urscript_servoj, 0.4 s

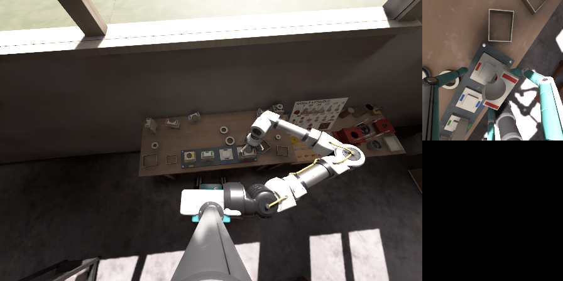R joints 109 69 -117 124 -86 82 47, 336 -256 127, -11 -1 -99, -99 -12 11, 114, tips 0 -74 200, 53 25 201, -53 26 201. Torso joints 400. Base. Camera 44 -10 1059, 36 1 -93, 1 -100 -1
servoj([1.8975, 1.1964, -2.0379, 2.1686, -1.4988, 1.4386, 0.8145])
rq_move(88)
set_thumb([0.000, -0.074, 0.200])
set_index([0.053, 0.025, 0.201])
set_middle([-0.053, 0.026, 0.201])
set_torso([0.400])
set_base([0.000, 0.000, 0.0000])

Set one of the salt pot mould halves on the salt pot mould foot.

servoj([1.8707, 1.1915, -2.0468, 2.1649, -1.5232, 1.4180, 0.8295])
rq_move(110)
set_index([0.032, 0.021, 0.200])
set_middle([-0.032, 0.022, 0.201])
set_base([0.000, 0.000, -0.0001])
